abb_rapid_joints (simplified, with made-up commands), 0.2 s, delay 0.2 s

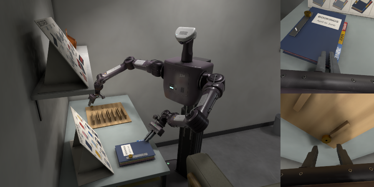R joints 91 91 -122 64 -41 -6 -49, 357 -786 49, 21 -42 -88, 90 44 0, 46. L joints 70 14 -130 117 25 -88 -83, 369 -48 52, 78 -16 -61, -20 -98 0, 7. Torso joints 740. Base. Camera 1115 687 834, -63 -67 -40, -73 68 0
T_ROB_R: MoveAbsJ [91.4,91.1,-121.8,64.2,-40.9,-5.7,-48.5], v10, fine, tool0;
T_ROB_R: g_MoveTo 45.5;
T_ROB_L: MoveAbsJ [69.8,13.7,-130.3,117.4,25.3,-88.2,-83.0], v10, fine, tool0;
T_ROB_L: g_MoveTo 7.3;
Set_torso [739.6];
Set_base [0.0,0.0,0.0];

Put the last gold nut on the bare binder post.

T_ROB_R: MoveAbsJ [90.0,90.2,-122.8,63.4,-38.7,-4.8,-47.9], v30, fine, tool0;
T_ROB_L: MoveAbsJ [69.0,14.3,-129.8,117.1,25.0,-87.6,-83.7], v20, fine, tool0;
T_ROB_L: g_MoveTo 8.6;
Set_base [-0.1,-0.1,0.0];
